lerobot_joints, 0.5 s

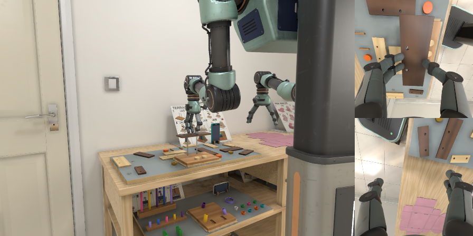R joints 11 -9 101 -9 -111 -32, 467 -192 187, 0 0 -100, 87 50 0, 126, tips 0 -75 146, 12 74 147, -12 74 147. L joints 4 -8 105 -8 -108 13, 433 203 160, 1 0 -100, -97 -26 -1, 38, tips 0 27 145, 12 -28 147, -12 -28 146. Torso joints 870. Base. Camera -530 491 326, 97 -21 -10, -21 -98 -2
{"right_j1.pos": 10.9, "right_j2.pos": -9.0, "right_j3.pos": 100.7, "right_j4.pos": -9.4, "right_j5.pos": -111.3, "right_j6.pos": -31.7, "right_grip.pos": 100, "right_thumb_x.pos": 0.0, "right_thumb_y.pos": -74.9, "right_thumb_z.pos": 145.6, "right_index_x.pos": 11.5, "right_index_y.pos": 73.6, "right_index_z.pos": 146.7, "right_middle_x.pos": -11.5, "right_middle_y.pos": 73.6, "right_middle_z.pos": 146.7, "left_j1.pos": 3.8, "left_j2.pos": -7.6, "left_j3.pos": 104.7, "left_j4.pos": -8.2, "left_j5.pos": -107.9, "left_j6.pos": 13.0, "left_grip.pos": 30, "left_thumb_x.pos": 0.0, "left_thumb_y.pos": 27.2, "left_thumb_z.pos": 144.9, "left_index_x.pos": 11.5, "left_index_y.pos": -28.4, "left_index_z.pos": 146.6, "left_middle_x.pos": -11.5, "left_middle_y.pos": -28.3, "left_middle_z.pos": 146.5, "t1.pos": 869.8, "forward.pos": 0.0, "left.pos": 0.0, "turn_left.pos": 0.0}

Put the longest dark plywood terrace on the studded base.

{"right_j1.pos": 11.0, "right_j2.pos": -9.0, "right_j3.pos": 100.6, "right_j4.pos": -9.4, "right_j5.pos": -111.3, "right_j6.pos": -31.7, "right_grip.pos": 100, "right_thumb_x.pos": 0.0, "right_thumb_y.pos": -74.9, "right_thumb_z.pos": 145.6, "right_index_x.pos": 11.5, "right_index_y.pos": 73.6, "right_index_z.pos": 146.8, "right_middle_x.pos": -11.5, "right_middle_y.pos": 73.6, "right_middle_z.pos": 146.8, "left_j1.pos": 3.4, "left_j2.pos": -7.4, "left_j3.pos": 103.2, "left_j4.pos": -7.9, "left_j5.pos": -105.9, "left_j6.pos": 13.3, "left_grip.pos": 19, "left_thumb_x.pos": 0.0, "left_thumb_y.pos": 7.1, "left_thumb_z.pos": 137.9, "left_index_x.pos": 11.5, "left_index_y.pos": -12.5, "left_index_z.pos": 141.6, "left_middle_x.pos": -11.5, "left_middle_y.pos": -12.4, "left_middle_z.pos": 141.6, "t1.pos": 869.8, "forward.pos": 0.0, "left.pos": -0.1, "turn_left.pos": 0.0}
